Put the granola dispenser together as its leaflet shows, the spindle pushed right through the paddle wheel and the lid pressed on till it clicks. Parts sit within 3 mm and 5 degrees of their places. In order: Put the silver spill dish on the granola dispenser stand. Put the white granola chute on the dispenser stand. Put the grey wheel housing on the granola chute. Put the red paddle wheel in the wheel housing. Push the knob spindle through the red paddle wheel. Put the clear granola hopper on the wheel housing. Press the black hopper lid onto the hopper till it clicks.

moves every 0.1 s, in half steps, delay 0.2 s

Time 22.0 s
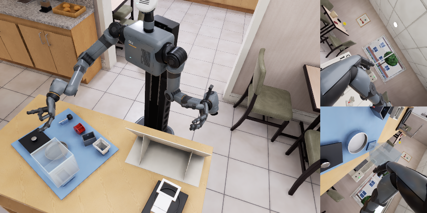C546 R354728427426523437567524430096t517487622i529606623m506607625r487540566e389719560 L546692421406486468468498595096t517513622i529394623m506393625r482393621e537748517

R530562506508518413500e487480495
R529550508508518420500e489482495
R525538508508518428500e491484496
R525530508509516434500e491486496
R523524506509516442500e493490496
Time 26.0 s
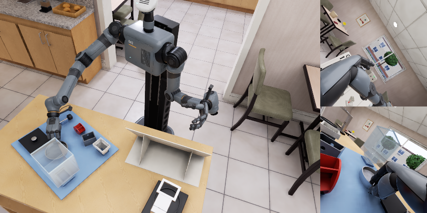C546 R371769428507592461515460409002t517536624i524554625m506555625r487540566e389714551 L546692421406486468468498595096t517513622i529394623m506393625r482393621e537748517

R499460502t506534483i498480491r500500497
R493438511
R489422520r500500497
R481414532
R474414543m500485492r500500497
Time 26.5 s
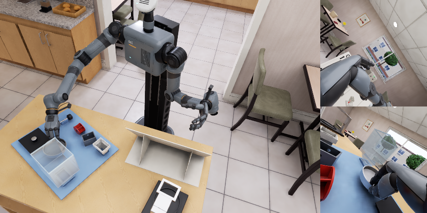C546 R370761429506592461515461409000t516537623i524552625m506552624r487540562e386712554 L546692421406486468468498595096t517513622i529394623m506393625r482393621e537748517

R468416552500502500500e467464555
R465418555
R462424560t506535482r500501498
R461428564499502498500
R458430566
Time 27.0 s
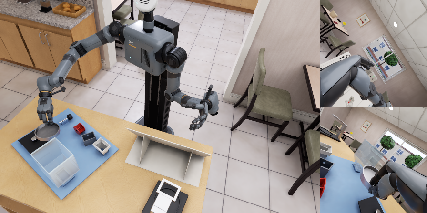C546 R364741439505592461514461409000t516537623i524551625m506552624r487540558e377704567 L546692421406486468468498595096t517513622i529394623m506393625r482393621e537748517

R458432568r500502499
R455434569500502500500
R455436571
R455436571
R455438571498502499500e498462549
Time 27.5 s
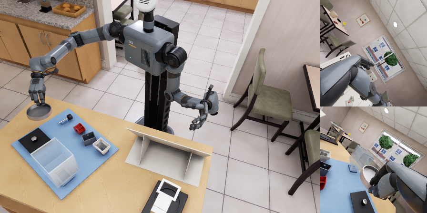C546 R352720458505592460512460409000t516537623i524551625m506552624r486543556e373695583 L546692421406486468468498595096t517513622i529394623m506393625r482393621e537748517

R456440567e501464546
R459444562e502472533
R466454551e502474525
R476468537e502484517
R487482519e502494509
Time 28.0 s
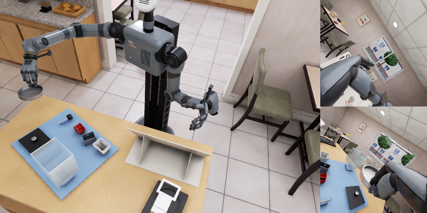C546 R341704477504591460511459409000t516537623i524551625m506552624r486543556e373686595 L546692421406486468468498595096t517513622i529394623m506393625r482393621e537748517

R494494507
hold
hold
R502498501
B500500505
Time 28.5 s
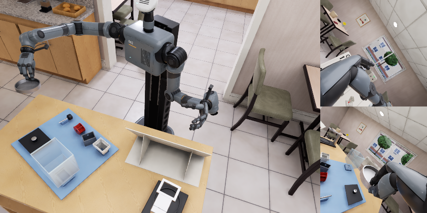C546 R337700482504591460511459409000t516537623i524551625m506552624r486543556e374684598 L546692421406486468468498595096t517513622i529394623m506393625r482393621e537748517

B501500513
B502500523
R501498496 L502500499 B503500533
B503500541
R503500497 L504502499 B504500549
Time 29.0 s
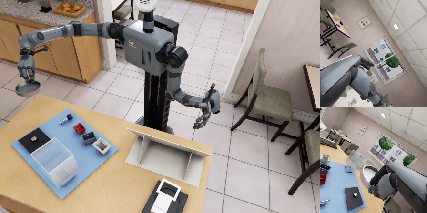C546 R340699477506591460514459410000t516537623i524551625m506552624r486543556e372684593 L550692423407486465465498594096t517513622i529394623m506393625r482393621e539748518

B505500556
R502498499 B505500562
L502500501 B506500568
B506500573
B506500578
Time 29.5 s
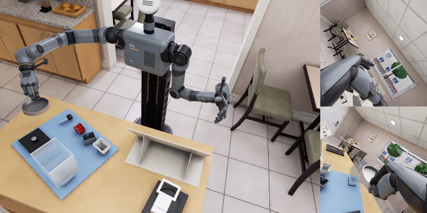C546 R358699445513591462530459414000t516537623i524551625m506552624r486543556e367684566 L575692433416486448448498585096t517513622i529394623m506393625r482393621e545748524

B507501581
R504498501 B507501582
B507501583
B507501583
B507501581
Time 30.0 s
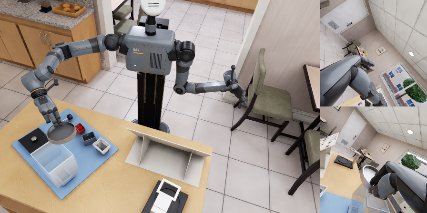C546 R400700403525591468556460428000t516537623i524551625m506552624r486543556e370684525 L610692460436486424424498565096t517513622i529394623m506393625r482393621e553748535

R499498502 B506501578
B506501575
Rt507535482i498480490m500486492 B506501571
B506500565
B505500558
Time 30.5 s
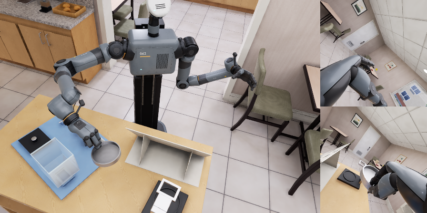C546 R450700378533591476575460447000t516537623i524551625m506552624r486543556e385684485 L634692494461486409408498539096t517513622i529394623m506393625r482393621e556748549

R498498501 B504500551
B503500544
L498498501 B503500536
R498498501 L498498499 B502500527
R496500499 B502500517
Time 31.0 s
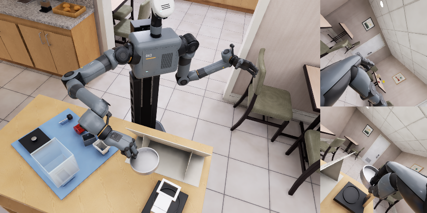C546 R486699369537591483584460463000t517537623i524551625m506552624r486543556e402684460 L643692519480486403402498520096t517513622i529394623m506393625r482393621e556748559

R494500500 L499500498 B501500508
hold
hold
hold
R502498501
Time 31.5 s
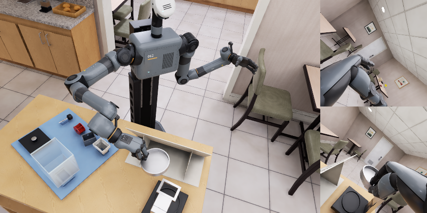C546 R494700368537592485585460467000t517537623i524551625m506552624r486543556e408684454 L645692525485486402401498516096t517513622i529394623m506393625r482393621e556748562

hold
hold
hold
R485526502
R470558503500504500500
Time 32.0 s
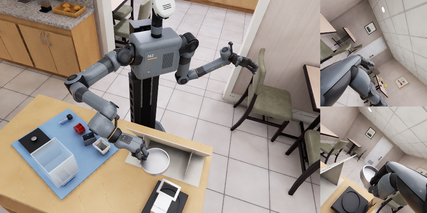C546 R493700368538591485585460467000t517537623i524551625m506552624r486543556e408684455 L645692525485486402401498516096t517513622i529394623m506393625r482393621e556748562

R462580505500508500500
R457586505500512500500
R467592502501514498500e477518531
R483596495501512498500
R504596486500508500500
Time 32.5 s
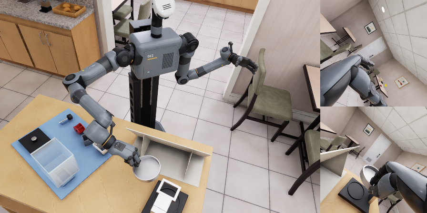C546 R486715369537592483583460462000t517537623i524551625m506552624r486543556e403688460 L645692525484486402401498516096t517513622i529394623m506393625r482393621e556748562

R523592475
R543586470
R554578467498494499500
R562570467498488499500
R571564467498486499500
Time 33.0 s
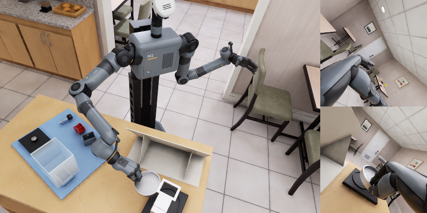C546 R490743363536591482581459458000t517537623i524551625m506552624r486543556e408700459 L644692525485486402401498516096t517513622i529394623m506393625r482393621e556748562

R572556469498488501500
R567550472499490502500
R555538479500494500500
R541526486498498499500
R520512493
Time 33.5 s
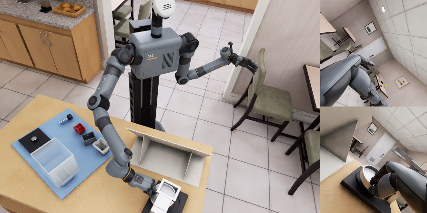C546 R506758356538591486585460467000t517537623i524551625m506552624r486543556e432710448 L645692525485486402401498516096t517513622i529394623m506393625r482393621e556748562

R507504498
R500500500500500500500
hold
R500498500
hold
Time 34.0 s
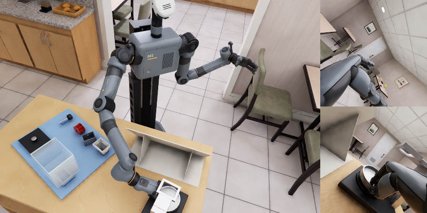C546 R512762354538591486586459468000t517537623i524551625m506552624r486543556e440711446 L644692525485486402401498516096t517513622i529394623m506393625r482393621e556748562

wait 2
R499498502501500504500
R500498500504500509500
R500496500504500509500
R500496500504500509500
R500498500505500512500
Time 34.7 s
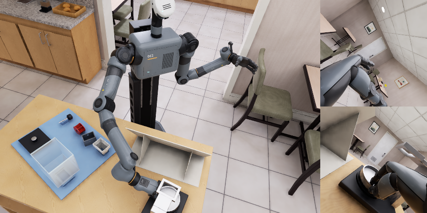C546 R512762354535593487587463467000t517537623i524551625m506552624r486543556e440710445 L644692525485486402401498516096t517513622i529394623m506393625r482393621e556748562

R500498500506500510500
R500504500503500505500e504490493
R500510500499500502500
R502506501499500504500
R502502501502500507500t505527488i499485493m500490494
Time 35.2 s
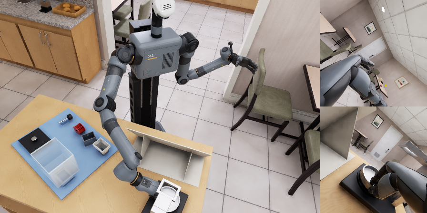C546 R511763354527596491590472466000t517537623i524551625m506552624r486543556e442707443 L645692525485486402401498516096t517513622i529394623m506393625r482393621e556748562

R502500501t502510497i500495498m500496498
R502502501t500499500i500501500m500501500
Rt500499500i500501500m500501500
Rt500498500i500501500m500502500
Rt500498500i500502500m500502500
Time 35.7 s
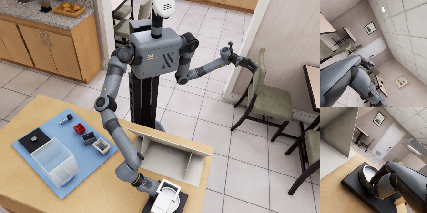C546 R512764354524597492591475466000t517536624i524553625m506553624r486543556e443706443 L645692525485486402401498516096t517513622i529394623m506393625r482393621e556748562

Rt500495500i501507500m500507500r500499502
Rt500490500i501514500m500512500r500499505
Rt500492500i501514500m500512500r500499505
Rt500496500i501508499r500499505
Rr500499505
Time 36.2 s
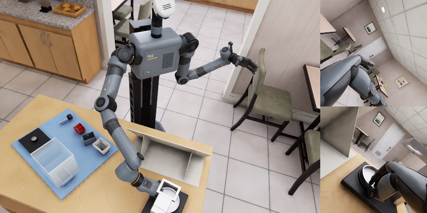C546 R512764354524597492590475466009t517532624i524557625m506557624r486542557e443706443 L645692525485486402401498516096t517513622i529394623m506393625r482393621e556748562

Rr500499505
R498490499r500499504
R494468500
R482450499501506498500t500495500i500505500m500505500
R463444501503518497500t500490500i501510500m500510500
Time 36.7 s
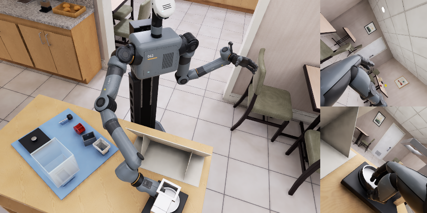C546 R512763354524597492590475466025t517526624i525568624m506568625r487541566e443706443 L645692525485486402401498516096t517513622i529394623m506393625r482393621e556748562

R450448503505526495500t500485500i501515500m500515500
R444458502506530493500t500482500i502517500m500517500
R444468500506532493500t500485500i501514500m500514500
R448478501508532494500m500509500e443476522
R448484501507532496500e449476522
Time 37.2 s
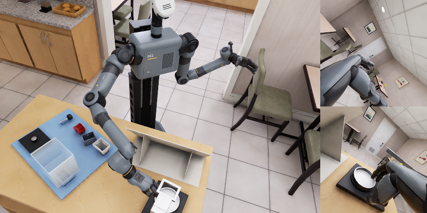C546 R501750354525596490582474450053t517512624i527582625m506582625r487540567e427702447 L644692525484486402401498516096t517513622i529394623m506393625r482393621e556748562

R446488500505532495500
R444490500505530495500
R444492500505528495500
R446494500505526495500
R450496501503520497500
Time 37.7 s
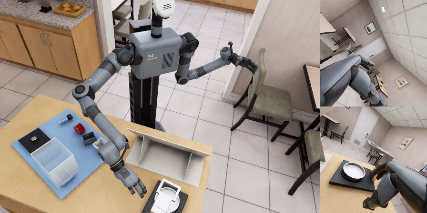C546 R488746354526596488564474428071t517503624i528590625m506591625r487540567e414697453 L645692525484486402401498516096t517513622i529394623m506393625r482393621e556748562

R463498501502512499500
R484498500
hold
hold
hold
